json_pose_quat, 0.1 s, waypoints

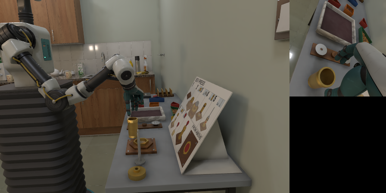R 509 -167 132, 0 0 -100, 27 96 0, 66, tips 15 6 125, 24 87 126, 6 88 125, -10 40 66, -22 39 59. Base. Camera 574 -1049 383, 0 98 -21, 100 -1 -5
{"arm": {"position": [0.509, -0.167, 0.132], "rotation": [0.001, 0.138, 0.990, -0.001], "gripper": 0.066, "thumb": [0.015, 0.006, 0.125], "index": [0.024, 0.087, 0.126], "middle": [0.006, 0.088, 0.125], "ring": [-0.010, 0.040, 0.066], "little": [-0.022, 0.039, 0.059]}, "base": [0.000, 0.000, 0.000]}

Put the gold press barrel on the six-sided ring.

{"arm": {"position": [0.508, -0.168, 0.122], "rotation": [-0.003, 0.139, 0.990, -0.010], "thumb": [0.015, 0.007, 0.125], "index": [0.024, 0.087, 0.125], "little": [-0.021, 0.039, 0.059]}}
